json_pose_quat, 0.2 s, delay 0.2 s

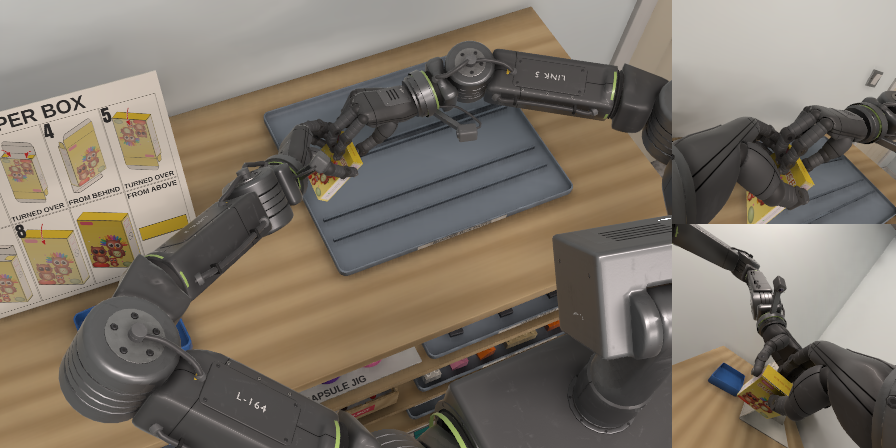R 532 61 214, -4 64 -76, 9 76 64, 15, tips 13 24 104, 20 52 106, 6 52 105, -8 34 50, -18 33 45. L 531 67 217, -2 -81 -58, -100 3 -1, 57, tips 13 -5 105, 18 -74 106, 3 -74 106, -10 -74 102, -23 -69 92. Base. Camera -112 394 1182, 47 -24 -85, -40 -91 3
{"right": {"position": [0.532, 0.061, 0.214], "rotation": [0.033, -0.035, -0.939, -0.342], "gripper": 0.015, "thumb": [0.013, 0.024, 0.104], "index": [0.020, 0.052, 0.106], "middle": [0.006, 0.052, 0.105], "ring": [-0.008, 0.034, 0.050], "little": [-0.018, 0.033, 0.045]}, "left": {"position": [0.531, 0.067, 0.217], "rotation": [0.325, 0.616, -0.641, 0.321], "gripper": 0.057, "thumb": [0.013, -0.005, 0.105], "index": [0.018, -0.074, 0.106], "middle": [0.003, -0.074, 0.106], "ring": [-0.010, -0.074, 0.102], "little": [-0.023, -0.069, 0.092]}, "base": [0.000, 0.000, 0.000]}

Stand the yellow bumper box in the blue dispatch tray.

{"right": {"position": [0.532, 0.060, 0.214], "rotation": [0.033, -0.034, -0.939, -0.342], "gripper": 0.001, "thumb": [0.014, 0.031, 0.102], "index": [0.020, 0.046, 0.104], "middle": [0.005, 0.049, 0.103], "ring": [-0.008, 0.034, 0.049], "little": [-0.018, 0.034, 0.044]}, "left": {"gripper": 0.065, "thumb": [0.013, 0.001, 0.104], "index": [0.018, -0.080, 0.106], "middle": [0.003, -0.080, 0.105], "ring": [-0.010, -0.079, 0.102], "little": [-0.023, -0.074, 0.091]}}
